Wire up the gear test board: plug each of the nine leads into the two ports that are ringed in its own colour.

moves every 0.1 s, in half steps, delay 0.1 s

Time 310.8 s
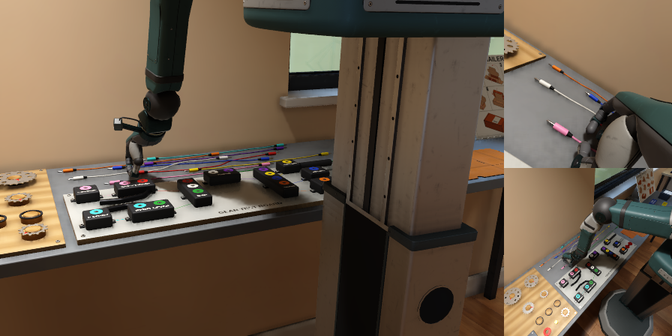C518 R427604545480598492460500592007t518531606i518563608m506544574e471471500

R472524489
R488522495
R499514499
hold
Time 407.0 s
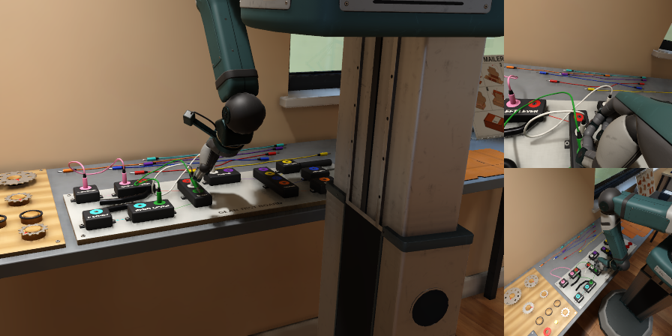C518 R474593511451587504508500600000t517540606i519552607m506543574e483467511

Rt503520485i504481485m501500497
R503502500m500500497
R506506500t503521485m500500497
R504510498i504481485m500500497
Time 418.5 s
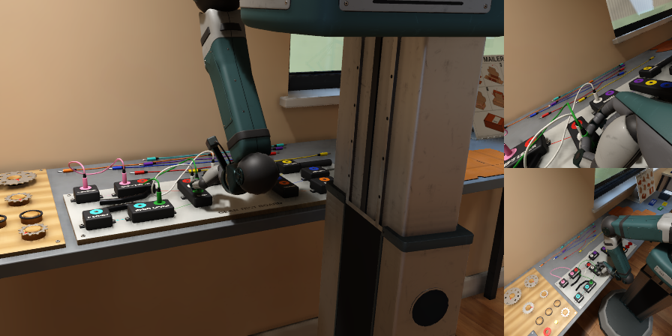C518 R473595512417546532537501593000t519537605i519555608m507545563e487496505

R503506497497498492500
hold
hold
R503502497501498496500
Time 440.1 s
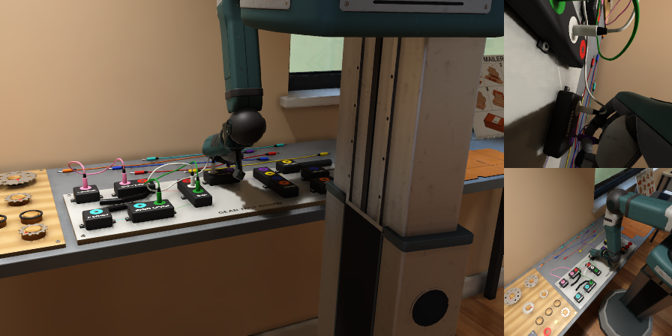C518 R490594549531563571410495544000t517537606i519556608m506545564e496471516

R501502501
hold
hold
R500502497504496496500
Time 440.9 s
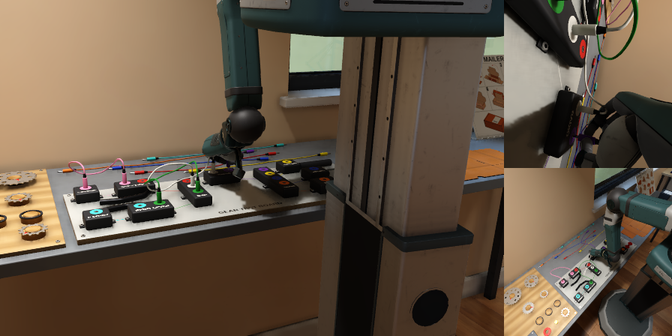C518 R491594549532565569411497545000t517537606i519556609m506545563e496470517

R500508497505496497500
R500506497503498497500
R503504500496502502500
R501504501493504502500
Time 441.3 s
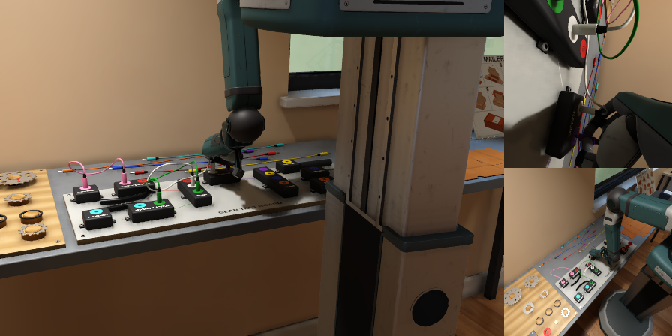C518 R491595549532565569410497544000t517537606i519556609m506545563e496471516

hold
hold
R501504501484512512500t503514492
R503502503468526525500t502510494i502489492m500499502
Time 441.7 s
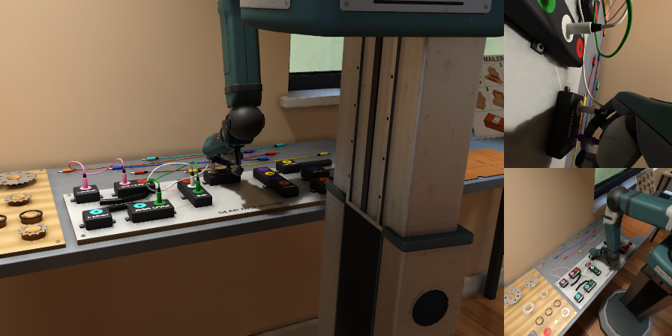C518 R491595549532568566411497546000t516538606i519556609m506545563e496469517

R505494507458536530500t502502498i500498497m500500506
R503484505455540530500t501496501i499504499m500499510
R502476504462536525500t501495501i498505499m500499509
R502474504473528519500t500495501i499505500m500498506
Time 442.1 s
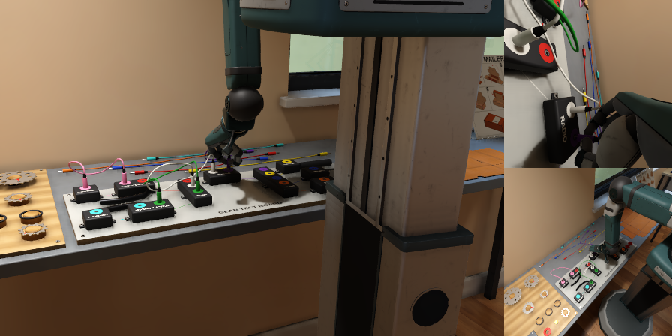C518 R491595549529588538425497566000t518537606i519557608m506544568e498460517

R502484504485516511500t500497500m500500505
Rt500505500i501495500m500501502
Rt500505500i501495500
R500500500500500500500i501495500m500501499
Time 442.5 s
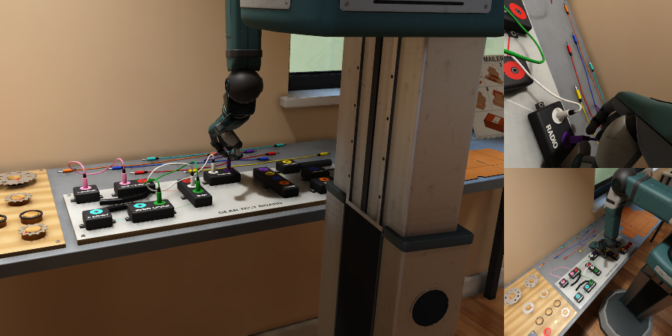C518 R491592549526594522434500575002t518535607i518559608m506543575e500453517

Ri500495500
Ri500495500
Rt500501500i500499500
Rt500502498i501496498m500500499
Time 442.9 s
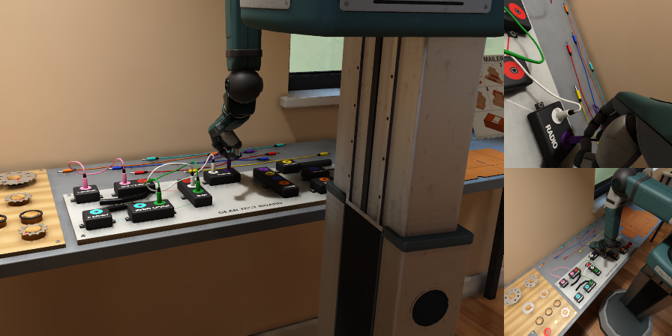C518 R491592549526594523434500576000t518537607i519555609m507544574e500453517

R497504497t500503497i501495497m500500498
R496508496
R497512497i501495498m500500498
R500516497t501505498i501494498
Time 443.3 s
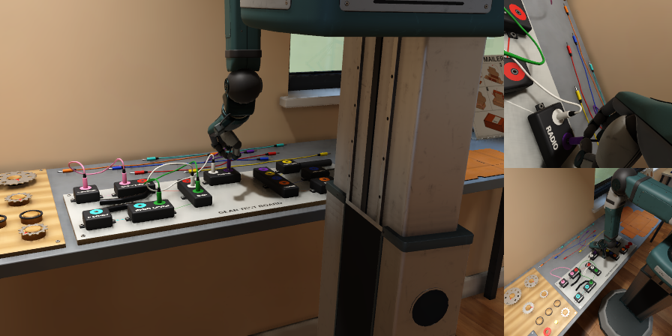C518 R491592549525594523434500575000t517536606i519554608m507544572e499454517

R501518499m500500498
R503522497t501504499i500496499m500500499
R503524497
R503524497
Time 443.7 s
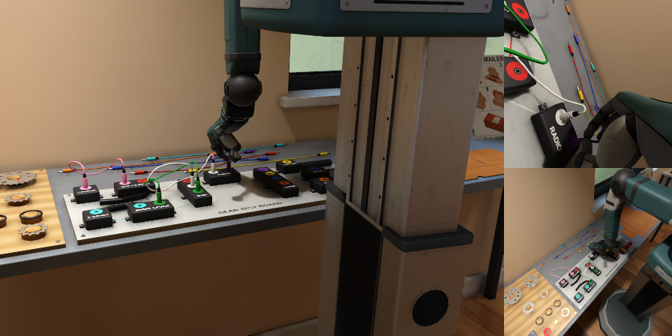C518 R490594549525594523434499575000t517535606i519554607m507544570e499455517

hold
hold
R501514499
R503508500
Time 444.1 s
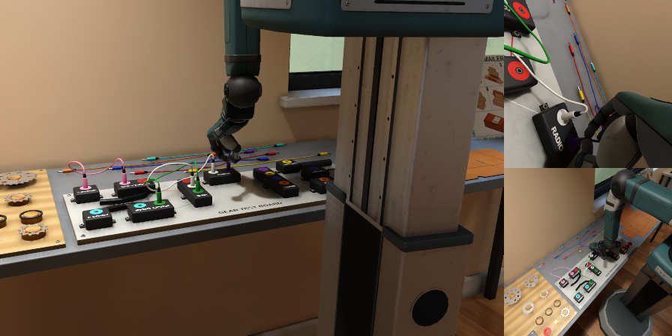C518 R490594549525594523434499575000t516536605i519554607m507544570e499455517

R503504500t501503500i500498500m500500501
R503502500t501500501i499503501m500500502
R501492499500498500500t501497501i499507501m500499503
R498482496i499507501m499500502
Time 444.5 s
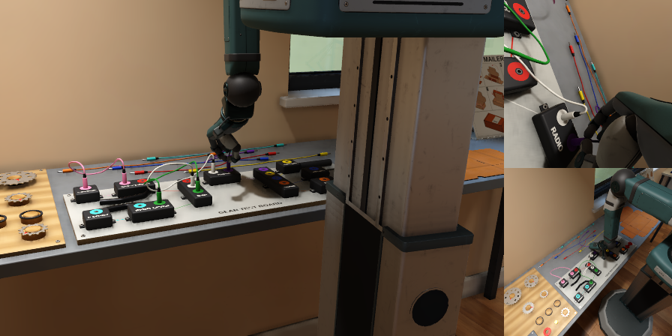C518 R490594548525594522434500575000t517536606i519555607m507544571e499454517

R497484497500498500500m499500502
Ri500502500
Rm500500501
hold
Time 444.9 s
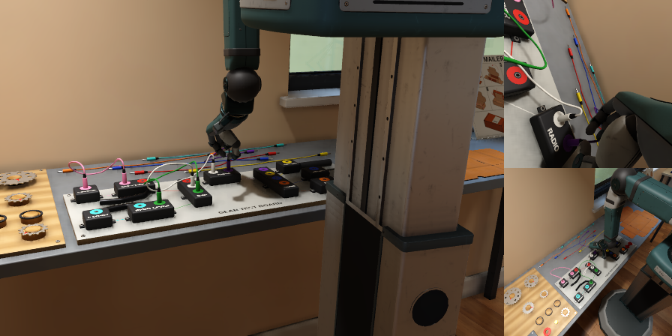C518 R490591548525594523433500575005t517533607i518561608m506544574e499452517

R499496499t500498500i499502500
R494476495500498500500
R490452491
R488428489501496501500
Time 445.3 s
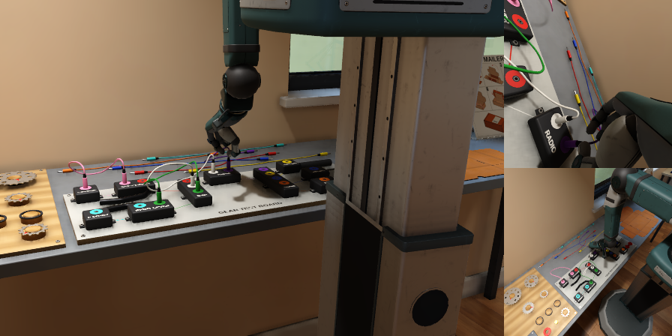C518 R489588547525594523433500574007t517531606i518563608m506544574e498450517

R489418488506498502500
R485424481515498508500
R480444474522496511500
R477474472523496513500
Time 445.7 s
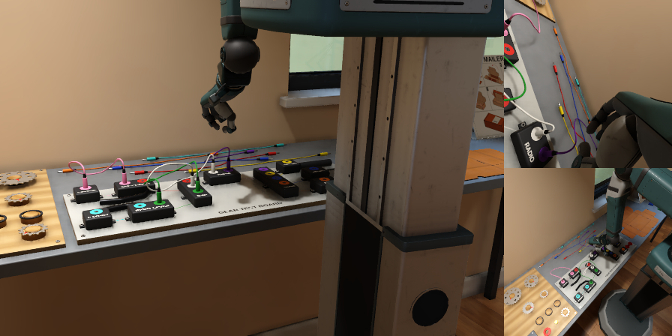C518 R486572544521593530432492573007t517531607i518563608m506544574e497437513

R478498473522496511500
R486506482
R494502495506498502500
R499500499
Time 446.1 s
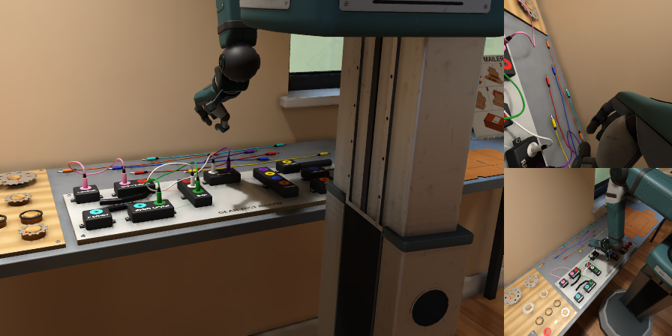C518 R482571540514590541431479569007t517531607i518563608m506544574e493440512

hold
B500500501
B500500510
B500500528
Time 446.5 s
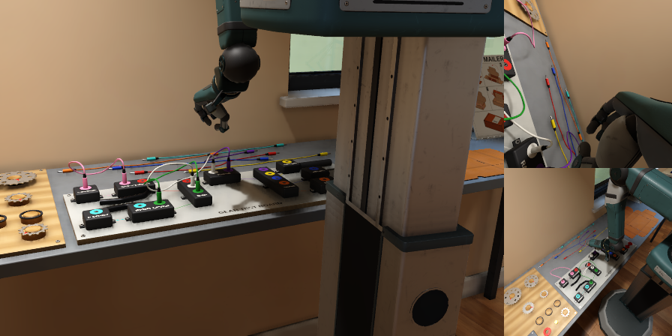C518 R482571540514590542430479568007t517531607i518563608m506544574e492441512

R499500499 B500500546
B500500557
B500500559
R500500500 B500500553
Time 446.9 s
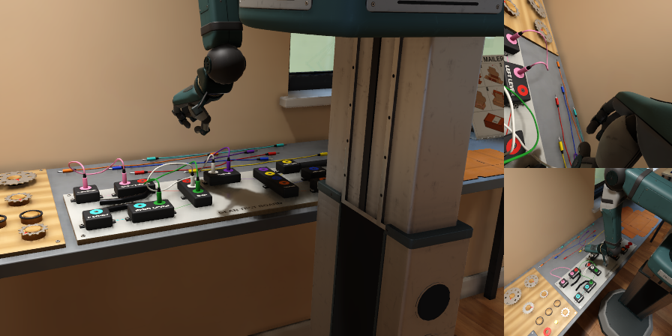C518 R469571531508590544422479559007t517531607i518563608m506544574e485441507

B500500538
B499500519
R501500501 B495500503
B484500494
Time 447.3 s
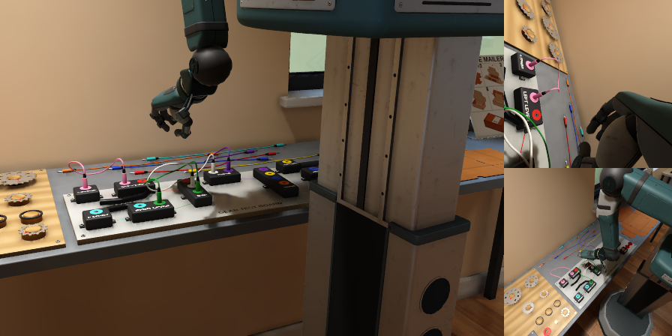C518 R461571525504590544417479551007t517531607i518563608m506544574e478441500

B471500490
B458500488
B449501485
B441501482
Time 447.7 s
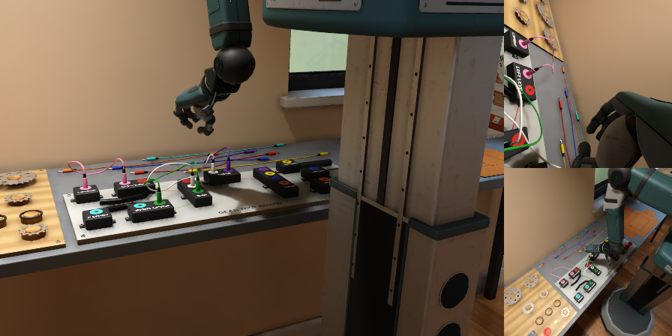C518 R479571536506590544419479554007t517531607i518563608m506544574e494441510

B437501481
B435501481
R501500501 B436501479
B440501481
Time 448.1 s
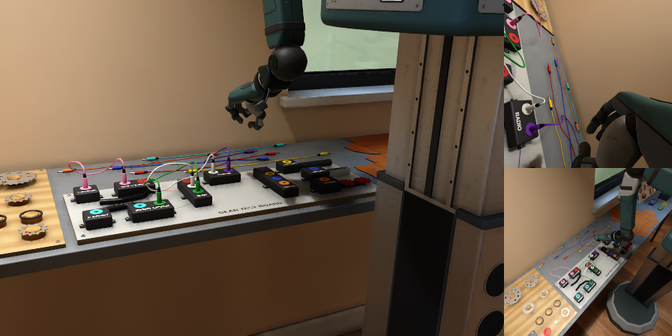C518 R508571552508590544422479559007t517531607i518563608m506544574e522441525

R499500499 B447501483
B457501487
B469500491
B482500495
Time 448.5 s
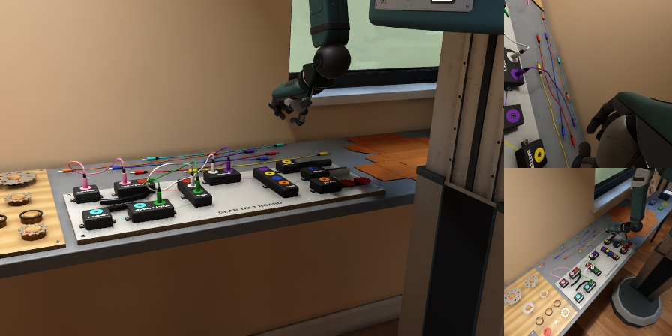C518 R530571562510590543425478562007t517531607i518563608m506544574e542441535

hold
hold
hold
hold
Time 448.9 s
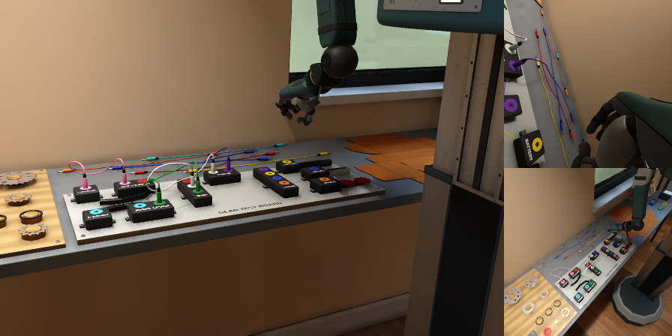C518 R531571562510590543425479562007t517531607i518563608m506544574e544441535

hold
hold
hold
R489510522496504502500
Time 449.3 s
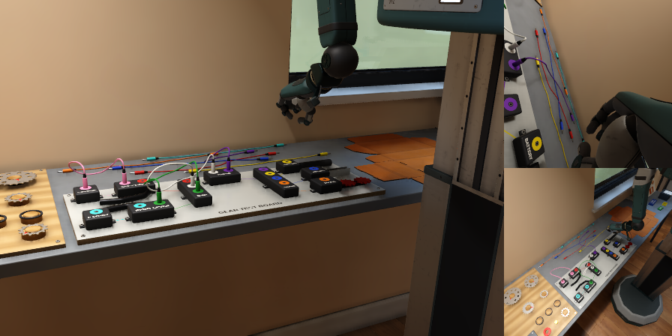C518 R531571562510590543425479562007t517531607i518563608m506544574e544441536

R479520545492506503500
R468530563489510506500
R461534575485512508500
R453540589484514510500
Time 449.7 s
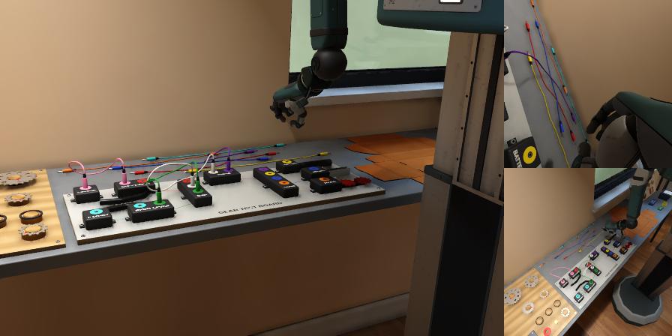C518 R526576572509593537429480568007t517531607i518563608m506544574e544442536

R451542598484514510500
R450546602481516510500
R448546601481516510500
R449544597484516510500
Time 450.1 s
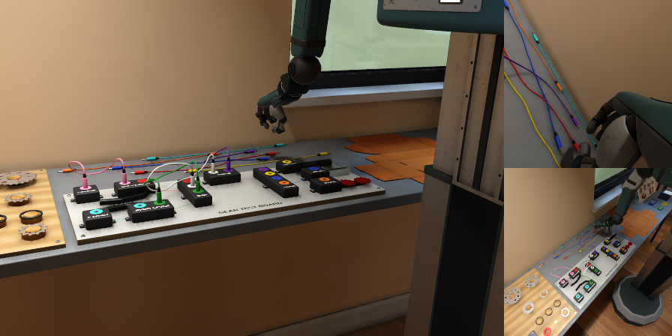C518 R514586595506598521439487578007t517531607i518563608m506544574e544455538

R453540592485514508500
R460536579486512507500
R466534569490510505500
R474530554493508505500
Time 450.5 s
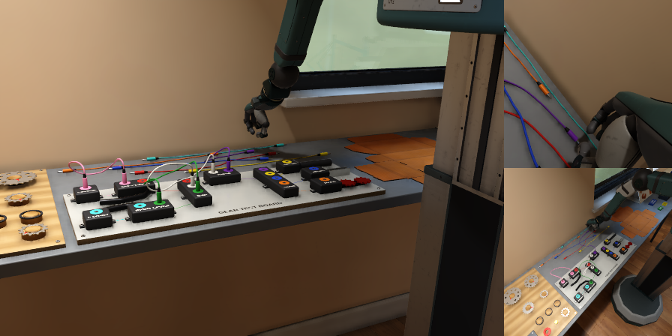C518 R505595612503599510447493585007t517531607i518563608m506544574e544472539

R480524538
R489514522500502503500
hold
hold
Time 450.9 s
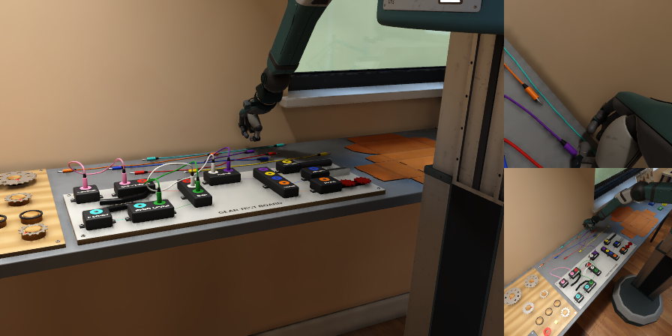C518 R503598617502600509450493586007t517531607i518563608m506544574e545481537

hold
R500520497501498499500
R498538496501496499500
R498546496501496499500
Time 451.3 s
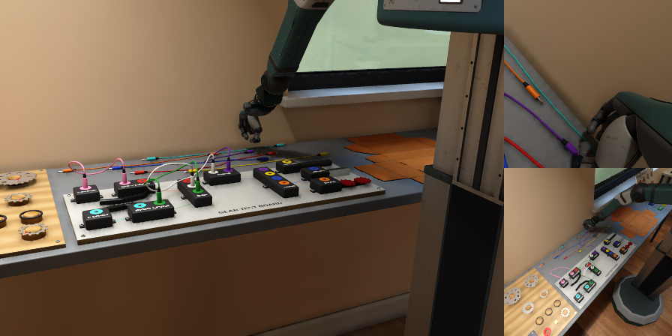C518 R503602617502600509449493585007t517531607i518563608m506544574e545486536

R499540499501498499500
R500532500
R500522500t501505500i501494500
R500510500
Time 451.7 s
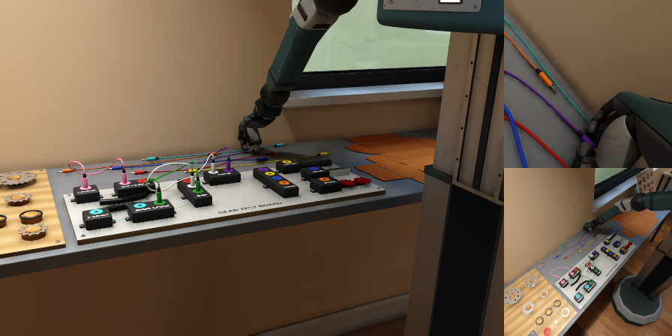C518 R502609617503599510448493585006t517532606i518562608m506544574e547496533

Rt500504500
Ri501494500
hold
Rt500499499i500497498
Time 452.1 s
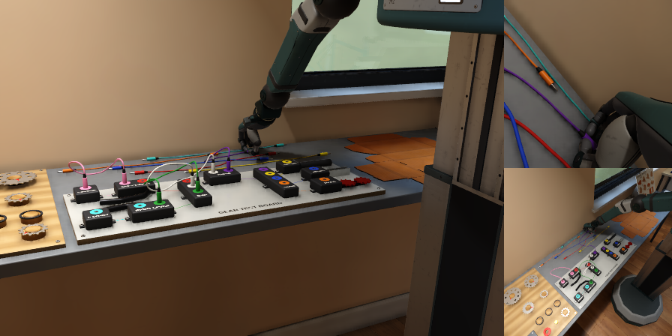C518 R502609617503599510448493585000t517535606i519556608m506543574e547496533

Rt501507495i501492494m500500498
Rt502515491i503486490m500500497
Rt502517490i503485490m500500497
R500494500t503517491i504483490m500500497
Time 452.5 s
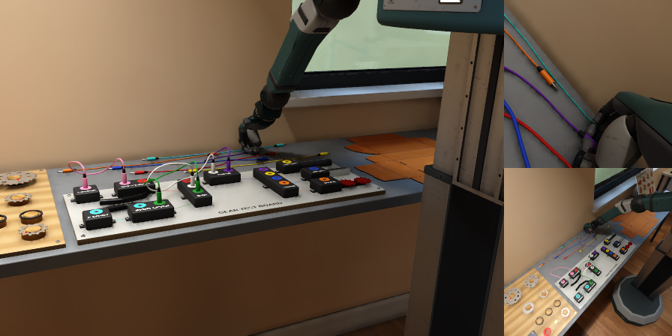C518 R502609617503599510448493585000t518537604i519555607m506544572e547497533

R500488500m500500497
R500480500i503483489m500500497
R500474500t502517490m500500497
R500460497501502501500
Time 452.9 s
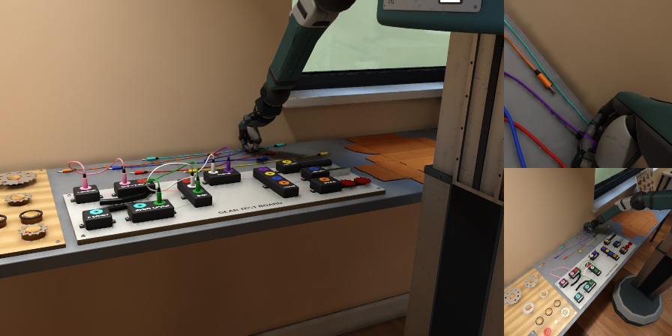C518 R502605617503599510448493585000t518537605i519554608m506544568e546491535

R501442493500504503500m500500497
R502420486501508508500
R503406476501512514500i503484488m500500497
R505398461500518521500
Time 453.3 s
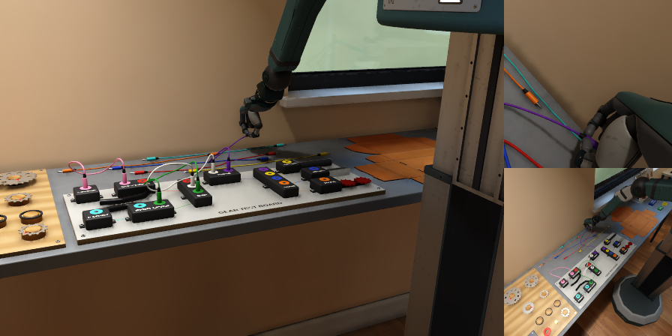C518 R503590614497599511453489587000t517537605i519554608m506544565e544469539

R507398447500526530500
R510418431501532541500m500501499
R512446420500534548500
R510472416499534552500
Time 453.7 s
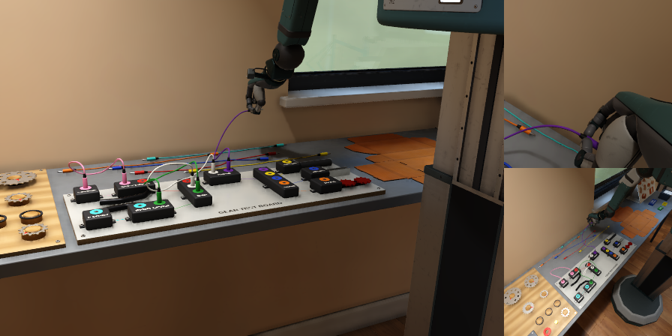C518 R504573601473595515477478595000t517537605i519554608m506544563e543448537

R510488416499532555500
R510500416498530557500
R510504416497526558500
R509506414497524561500
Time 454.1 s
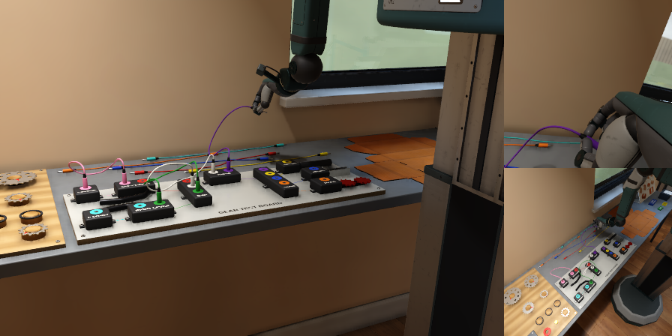C518 R505570584442578523507477597000t517537605i519554608m506545563e541450536

R509508414495520563500
R509512414493516563500
R509518414493512563500
R508534416491508561500
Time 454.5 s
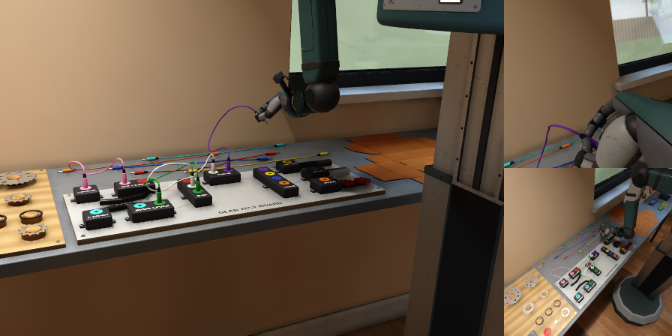C518 R507570566417548529527489596000t517537605i519554608m506545563e537464535

R506554420491504556500
R503570442494502540500
R503578463497500521500
R503570479499498510500
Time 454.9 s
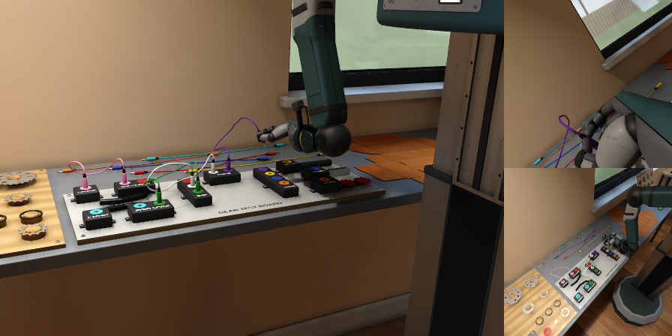C518 R507583554407523529530502595000t517537605i519554608m506545563e535488529

R502556486499500504500
R501530493499500501500
hold
hold
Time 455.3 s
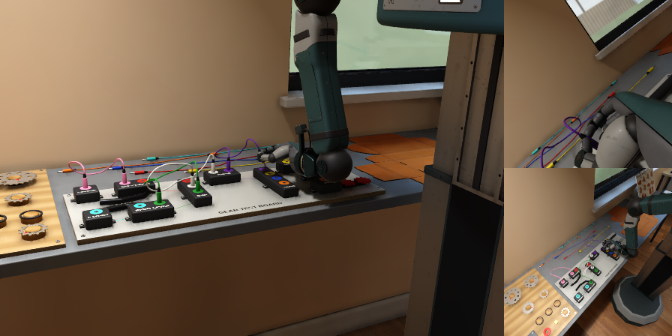C518 R508590552406520529530503595000t517537605i519554608m506545563e536495527

R499500501
hold
R500500500
hold
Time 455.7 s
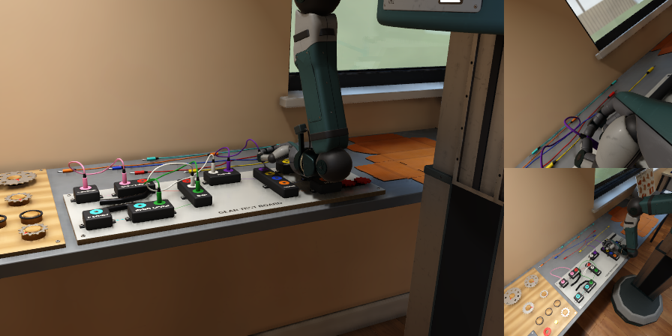C518 R508590552406521529530503595000t517537605i519554608m506545563e536495527

hold
hold
R499504501493500502500
R497508503489502504500
R499508501
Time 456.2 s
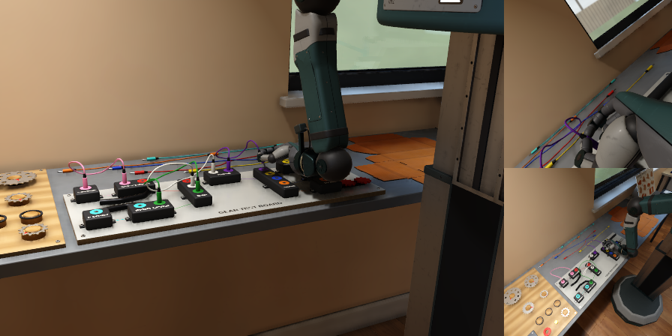C518 R507591552406521528530508595000t517537605i519554608m506545563e536495527

R500508500
R500506500
R501504499
R504504496
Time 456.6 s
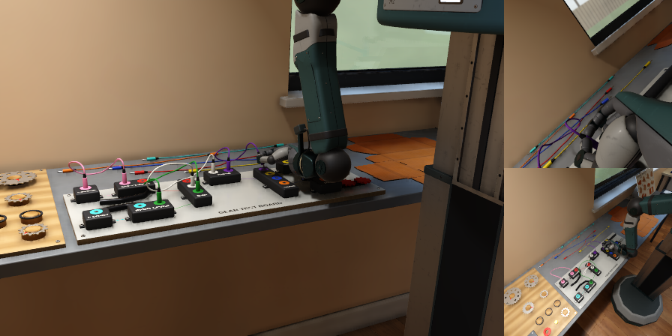C518 R507592553406521528530508595000t518537605i519554608m506545563e536495527

R505504494
R504506498
R506506502497502500500
R508506499
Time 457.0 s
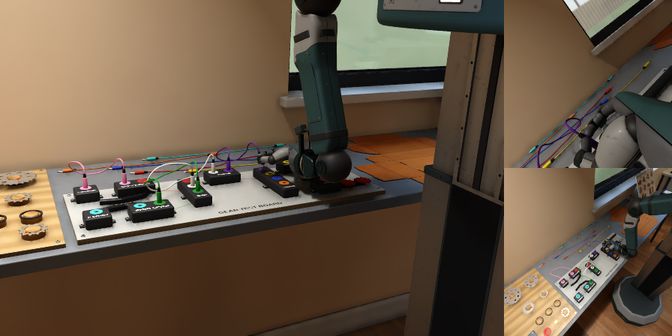C518 R508592553406521529531508595000t518537605i519554608m506545563e536496527

R512506495499502499500
R512508492498500493500
R512508489495500488500
R512510489495498485500
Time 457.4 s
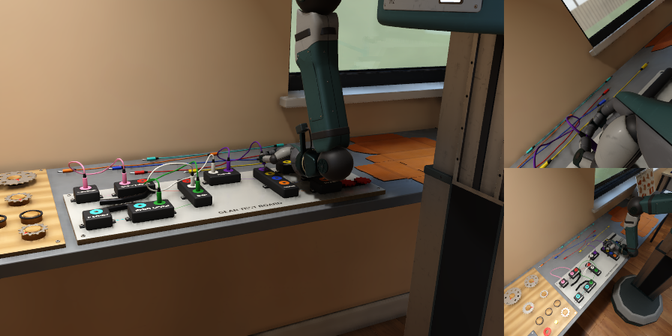C518 R509592553407523529532509594000t519537605i519554608m506545563e537495527

R509512490493498483500
R502508494491496476500
R497506500491494474500
R497506500496498489500
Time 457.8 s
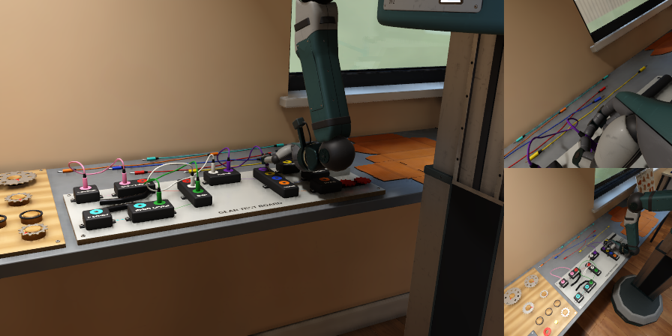C518 R510594551412540524530509595000t520537606i519554608m506545563e536488530

R503506497500502506500
R503506497502502504500
R501504499498498493500
hold
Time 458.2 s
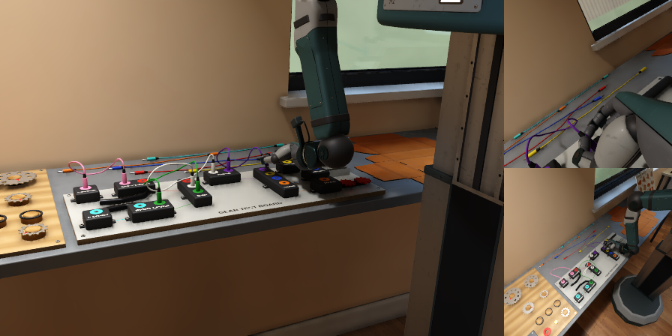C518 R510594552412541524530509595000t520537606i519554608m506545563e536487530

hold
R500504497
hold
R500504497500498494500t500513493i503487491
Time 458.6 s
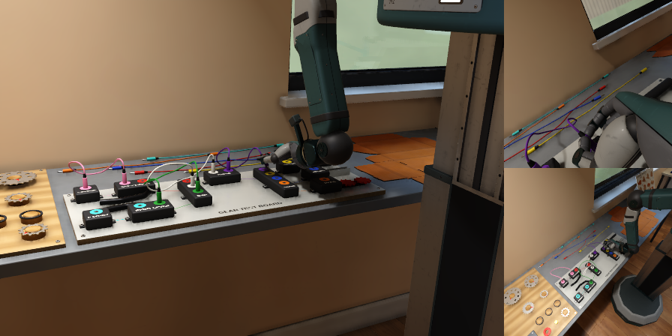C518 R510594551412542524530509595000t520537606i519554608m506545563e536487530

R499504499501488469500t500505498i501495497
R497502500501474442500t500499500i500501500
R495492503501462423500t500497500i500503500
R493484505501452421500t500495500i500504500
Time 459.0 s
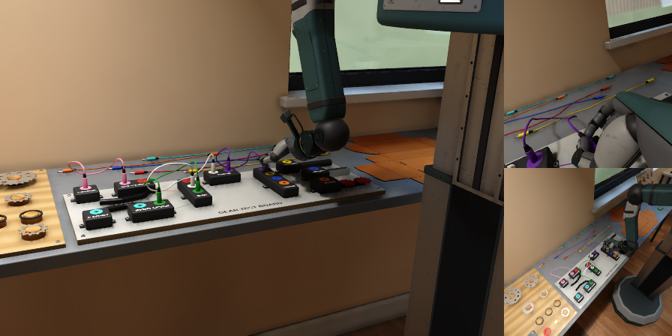C518 R510595551430570511516500599000t520535606i519556608m506545563e534474532

R495482503497454434500
R497484500497464452500t499499500i499504500m500500502
R497490500497478473500t498501500m500499506
Rt497505500i500495500m500499511
